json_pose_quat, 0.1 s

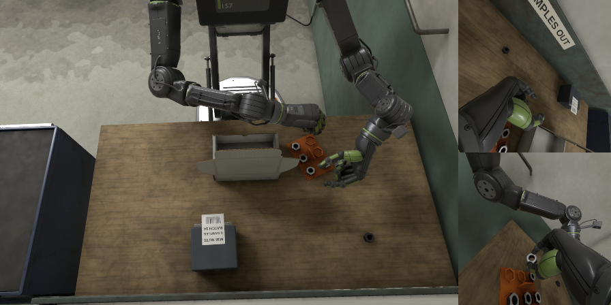R 463 204 940, 18 50 -85, -8 87 50, 9, tips 16 30 124, 15 64 125, 7 45 63, -10 43 56, -22 42 51. L 625 199 992, 17 -95 -27, -74 -31 60, 22, tips 15 -21 124, 15 -73 126, 6 -44 74, -10 -41 66, -21 -39 59. Base. Camera 888 -31 1774, -39 -3 -92, 2 100 -4
{"right": {"position": [0.463, 0.204, 0.940], "rotation": [0.099, -0.014, 0.961, 0.259], "gripper": 0.009, "thumb": [0.016, 0.030, 0.124], "index": [0.015, 0.064, 0.125], "middle": [0.007, 0.045, 0.063], "ring": [-0.010, 0.043, 0.056], "little": [-0.022, 0.042, 0.051]}, "left": {"position": [0.625, 0.199, 0.992], "rotation": [0.519, 0.747, -0.279, 0.308], "gripper": 0.022, "thumb": [0.015, -0.021, 0.124], "index": [0.015, -0.073, 0.126], "middle": [0.006, -0.044, 0.074], "ring": [-0.010, -0.041, 0.066], "little": [-0.021, -0.039, 0.059]}, "base": [0.000, 0.000, 0.000]}

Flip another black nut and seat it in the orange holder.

{"right": {"position": [0.465, 0.202, 0.932], "rotation": [0.036, 0.088, 0.963, 0.252], "gripper": 0.000, "thumb": [0.016, 0.044, 0.121], "index": [0.017, 0.051, 0.121], "middle": [0.007, 0.044, 0.064], "little": [-0.021, 0.041, 0.051]}, "left": {"position": [0.667, 0.209, 0.993], "rotation": [0.442, 0.771, -0.318, 0.330], "little": [-0.021, -0.039, 0.058]}}
